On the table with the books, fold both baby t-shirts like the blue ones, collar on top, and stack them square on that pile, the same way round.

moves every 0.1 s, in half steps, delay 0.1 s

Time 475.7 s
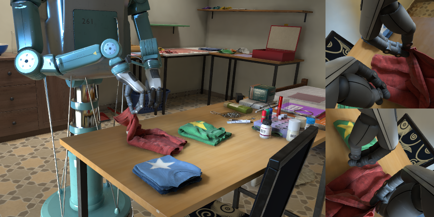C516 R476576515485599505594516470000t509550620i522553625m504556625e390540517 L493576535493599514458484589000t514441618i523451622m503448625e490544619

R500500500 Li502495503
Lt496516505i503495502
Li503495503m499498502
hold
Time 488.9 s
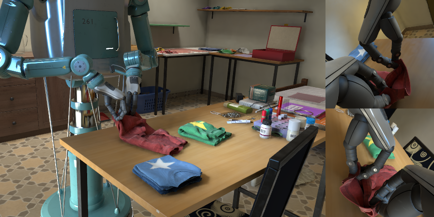C516 R462583520501599512600500493000t509550620i522553625m504556625e366538512 L474583538490599494470503595000t518456622i525442625m504443625e485545635

R538472479506504505500 L537476480503484508500e515498474
R538480479506504505500 L537480480503484508500
R538486479505502507500 L537486480504486509500
R538490477505502507500 L538490479504488509500
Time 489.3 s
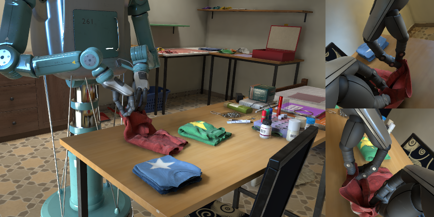C516 R469579516497599516600504491000t509550620i522553625m504556625e374538510 L480579534485599495460499592000t518456622i525442625m504443625e487545631

R540492478506502505500 L540494478504490509500
R540494478506504505500 L540494478504490509500
R540496478506504505500 L540494478504490509500
R541496476505504507500 L540496478503490508500
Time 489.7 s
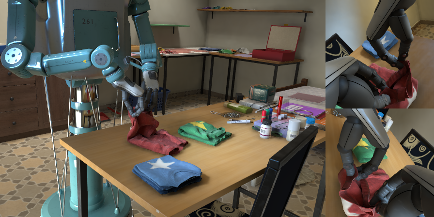C516 R479577511492597521599510489000t509550620i522553625m504556625e387535507 L489577529478597497453492588000t518456622i525442625m504443625e491544623

R541496476505502507500 L539498479503490508500
R538498477506502505500 L539500479504492509500
R538504479506502505500 L538502479505494507500
R538508477505502507500 L538506479505494507500
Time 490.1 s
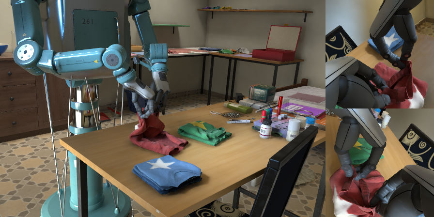C516 R487577506488596526598515488000t509550620i522553625m504556625e398532506 L497577525472596498448486585000t518456622i525442625m504443625e494542617

R541512476504502506500 L538512479505492507500
R540516478504502506500 L540518478504492509500
R536520478504502506500 L535520479504494506500
R532518480504502506500 L531518482504496506500
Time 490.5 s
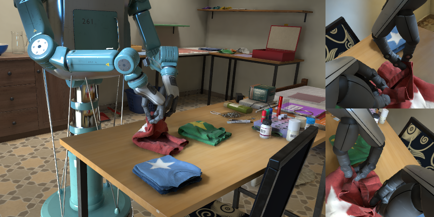C516 R495580502483594530597521488000t509550620i522553625m504556625e410526506 L505580520466594500445480581000t518456622i525442625m504443625e497540611

R525514486503502504500 L522514487504496506500e516488481
R516510490501500503500 L516510490e519488489
R507506495 L508506497
R503500499500500500500
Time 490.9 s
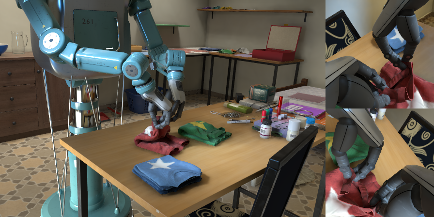C516 R499582499481593531596524488000t509550620i522553625m504556625e417522507 L509582518464593501444477580000t518456622i525442625m504443625e500538609

hold
hold
R498502499
hold
hold
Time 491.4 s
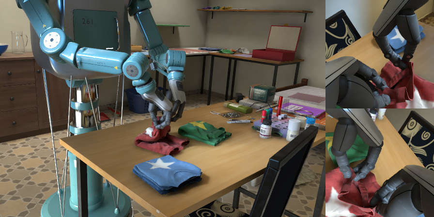C516 R498583499481593531596524487000t509550620i522553625m504556625e417522507 L509582518464593501444477580000t518456622i525442625m504443625e500538609

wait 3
L500498500
Re495514493 Le505512498
R500498500e490526488 Le508522497
Re491534487 Le509528496
Re492534485 L501496498e510530494
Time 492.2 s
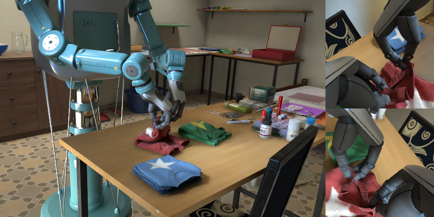C516 R498583500481593531596524487000t509550620i522553625m504556625e415527505 L508582518464593501444477580000t518456622i525442625m504443625e501542609

Re493536483 Le510534494
Re495540484 Le513536493
R500498500e497542483 Le513538491
Re497542483 Le514540489
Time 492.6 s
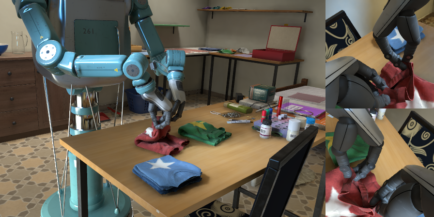C516 R498583500481593531596524487000t509550620i522553625m504556625e414533503 L508582518464593501444478580000t518456622i525442625m504443625e503548608

Re500540482 Le513540488
Re502540483 Le513538487
Re502536483 L500500500e513536487
Re503532486 Le513532487
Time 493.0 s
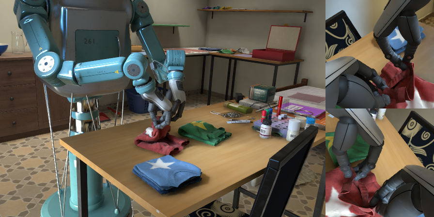C516 R498582500481593531596524487000t509550620i522553625m504556625e414543498 L508582518464593501444478580000t518456622i525442625m504443625e506558605

R500500500e504528488 Le511528487
R500502500e503524490 L500502500e508524488
R500502500e504518493 L500502500502500501500e507518490
R500502500e503512495 Le505512494
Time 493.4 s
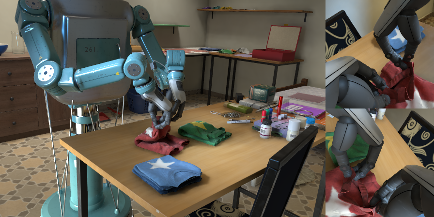C516 R498583499481593531596524487000t509550620i522553625m504556625e415549496 L509582518464593501444477580000t518456622i525442625m504443625e508563603

hold
hold
hold
R500502500
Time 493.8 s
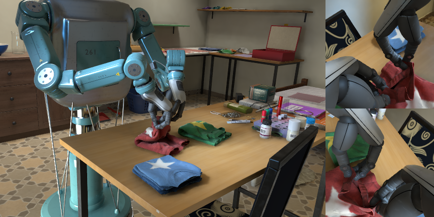C516 R498583499481593531596524487000t509550620i522553625m504556625e415549496 L509582518464593502444477580000t518456622i525442625m504443625e508564602

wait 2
R500500500 L500500500
R500498500e501506498 Le501506498
Re503512495 L500498500e505514494
Re504520491 Le507520490
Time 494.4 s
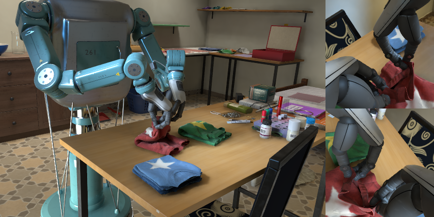C516 R498582500481593531596524487000t509550620i522553625m504556625e415550496 L509582518464593502444477580000t518456622i525442625m504443625e508564602

Re506526487 Le512526486
Re507530486 Le513530482
Re511532483 Le514534480
Re511532483 Le513534478
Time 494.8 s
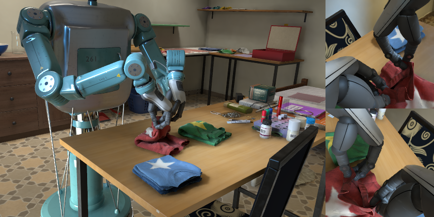C516 R498582499481593531596523487000t509550620i522553625m504556625e417557492 L509582518464593502444477580000t518456622i525442625m504443625e511571598

Re513534484 Le514534476
Re513532484 Le514532476
Re513528487 Le513530478
R500500500e511524487 L500502500e510524480
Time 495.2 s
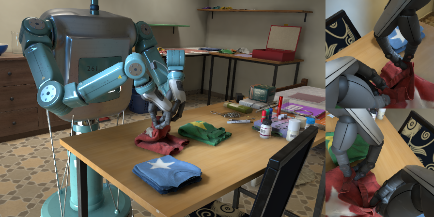C516 R498582499481593531596523487000t509550620i522553625m504556625e419563489 L509582518464593502444477580000t518456622i525442625m504443625e514578593

Re509518491 Le508520484
R500502500
hold
hold
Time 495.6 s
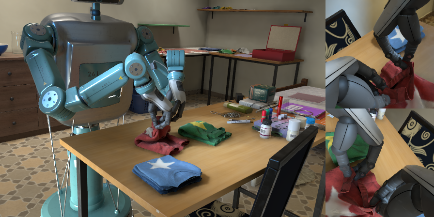C516 R498582499481593531596523487000t509550620i522553625m504556625e420566488 L509582518464593502444477580000t518456622i525442625m504443625e515580591

hold
hold
hold
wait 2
R504504497501500503500 L504504497501500503500e507500499
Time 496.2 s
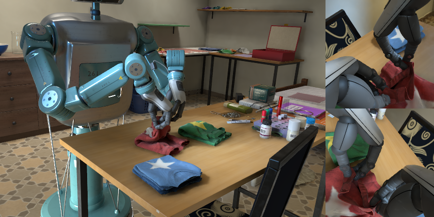C516 R498583499481593531596524487000t509550620i522553625m504556625e420566488 L509582518464593502444477580000t518456622i525442625m504443625e515580591

R507508495503500504500e505492489 L506508496503498504500e513498500
R513512491504502506500e508484488 L513512493505496507500e517494502
R516514486504502509500e513476491 L517516493507496508500e516488504
R518518487508502511500e518472491 L520520492508496511500e522486504
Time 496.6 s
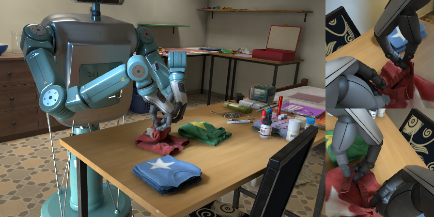C516 R500585498478592533595527487000t509550620i522553625m504556625e423563486 L510584517460592504444473578000t518456622i525442625m504443625e518579592

R521520486507502513500e521470490 L522522491508494511500e525484504
R521520484505502512500e523474498 L521522490508494511500e521484502
R518518487506502510500 L520520492508496511500e516486499
R514520489506502510500 L514520494508496511500e514488498
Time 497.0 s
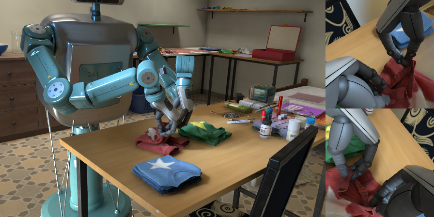C516 R504588495471588538592536488000t509550620i522553625m504556625e428557486 L514588515453588508444464574000t518457622i525442625m504443625e523575592

R514520489506502510500 L514520494509496509500e513488497
R514520489505500512500 L514520494509496509500
R513520491504500511500 L513520496509496509500
R511520492504502509500 L512518495507496508500
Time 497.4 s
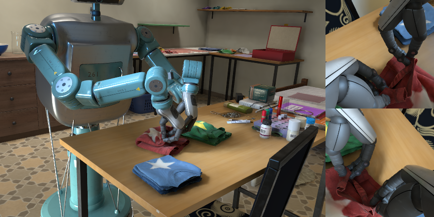C516 R506592493464583542589544489000t509550620i522553625m504556625e434553488 L517592514446584512445455570000t517457622i525442625m504443625e524574591

R511516492504502509500 L510516494507496508500
R507512495 L507512495
R504508496500500504500 L505508498503498504500
R501504498501500503500 L503504499
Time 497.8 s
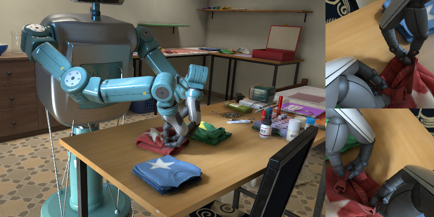C516 R508595492460580545586549489000t509550620i522553625m504556625e438550491 L519595514442580514446449567000t517457622i525442625m504443625e524573589

hold
hold
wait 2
L500500500502500501500
R503500499
